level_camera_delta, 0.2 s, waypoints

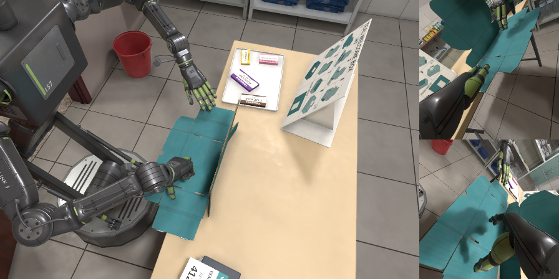R -92 917 446, 17 98 -9, 36 2 93, 96, tips 15 -12 123, 23 106 124, 6 107 125, -10 40 66, -21 39 60. L -59 948 825, 9 99 -11, -54 14 83, 30, tips 55 -103 75, 27 -143 96, 4 -153 102, -17 -145 97, -40 -124 85. Base. Camera 1759, 0 83 55, 100 0 0

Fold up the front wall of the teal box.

R521500492500499500500t500500500i500500500m500500500r500500500l500500500 L448498495501488504500t500500500i500500500m500500500l500499499 B500500500
